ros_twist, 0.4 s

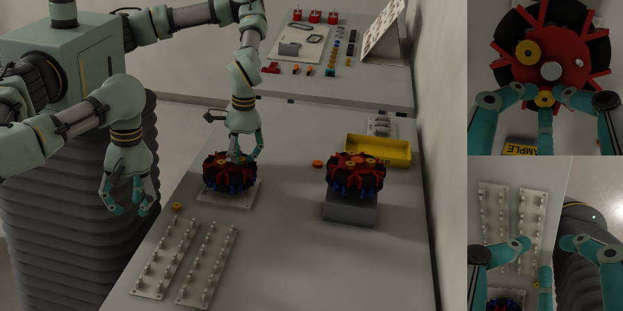R 343 -298 1019, 0 0 -100, -95 30 0, 39, tips 0 -27 147, 24 13 147, -24 14 146. L 450 100 936, 0 0 -100, -73 69 0, 19, tips 0 18 145, 16 -8 146, -15 -9 146. Base. Camera 804 -1086 1651, -26 83 -50, 95 32 2

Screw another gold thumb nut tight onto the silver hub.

right_twist: {linear: {x: 0.000, y: 0.000, z: 0.000}, angular: {x: 0.00, y: 0.00, z: 0.00}}
right_gripper: {position: 0.038}
right_thumb: {thumb_x: 0.000, thumb_y: 0.000, thumb_z: 0.000}
right_index: {index_x: 0.000, index_y: 0.000, index_z: 0.000}
right_middle: {middle_x: 0.000, middle_y: 0.000, middle_z: 0.000}
left_twist: {linear: {x: 0.001, y: 0.000, z: 0.006}, angular: {x: 0.00, y: 0.00, z: 1.62}}
left_gripper: {position: 0.024}
left_thumb: {thumb_x: 0.000, thumb_y: 0.015, thumb_z: 0.005}
left_index: {index_x: 0.020, index_y: -0.012, index_z: 0.008}
left_middle: {middle_x: -0.018, middle_y: -0.007, middle_z: 0.007}
cmd_vel: {linear: {x: 0.000, y: 0.000}, angular: {z: 0.000}}
